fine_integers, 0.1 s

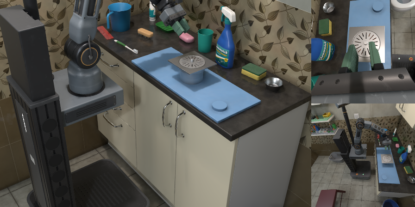R 467 -130 227, 13 -77 -62, -99 -16 0, 26. Base. Camera -567 -1389 965, 48 67 -56, 82 -58 0
46689,-13001,22721,18396,-15566,8901,2626,0,0,0

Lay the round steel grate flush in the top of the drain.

done
